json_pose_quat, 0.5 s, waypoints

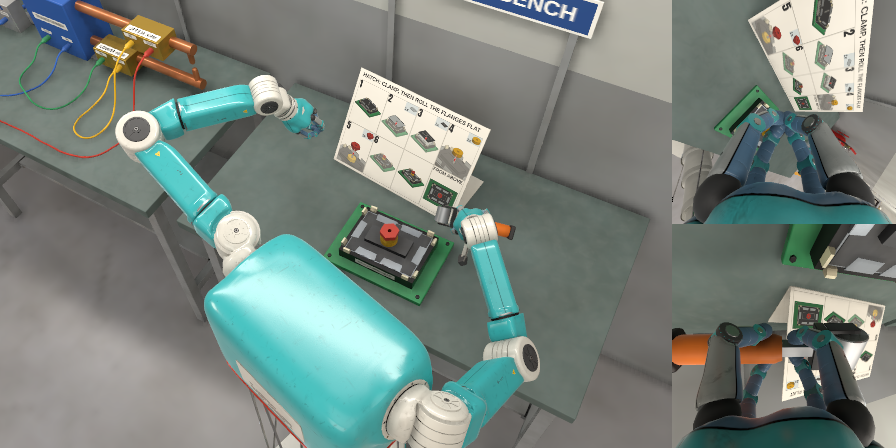R 560 38 164, 49 44 -75, 13 82 56, 27, tips 0 -26 122, 14 0 122, 0 15 122, -27 0 122. L 422 432 330, 55 -14 -82, 77 46 44, 0, tips 0 5 124, 6 0 123, 0 -5 122, -5 0 124. Base. Camera -301 -433 1522, 38 43 -82, 71 -70 -4
{"right": {"position": [0.560, 0.038, 0.164], "rotation": [0.226, 0.134, 0.927, 0.268], "gripper": 0.027, "thumb": [0.000, -0.026, 0.122], "index": [0.014, 0.000, 0.122], "middle": [0.000, 0.015, 0.122], "ring": [-0.027, 0.000, 0.122]}, "left": {"position": [0.422, 0.432, 0.330], "rotation": [0.284, 0.512, 0.805, 0.092], "gripper": 0.000, "thumb": [0.000, 0.005, 0.124], "index": [0.006, 0.000, 0.123], "middle": [0.000, -0.005, 0.122], "ring": [-0.005, 0.000, 0.124]}, "base": [0.000, 0.000, 0.000]}

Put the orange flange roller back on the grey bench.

{"right": {"position": [0.572, 0.005, 0.147], "rotation": [0.112, 0.446, 0.844, 0.275], "gripper": 0.012, "thumb": [0.000, -0.004, 0.111], "index": [-0.016, 0.002, 0.100], "middle": [0.000, -0.016, 0.099], "ring": [0.002, 0.002, 0.106]}, "left": {"position": [0.421, 0.438, 0.330], "rotation": [0.284, 0.511, 0.806, 0.092], "thumb": [0.000, -0.021, 0.104], "index": [-0.027, 0.000, 0.095], "middle": [0.000, 0.025, 0.095], "ring": [0.030, 0.000, 0.093]}, "base": [0.001, 0.000, -0.001]}
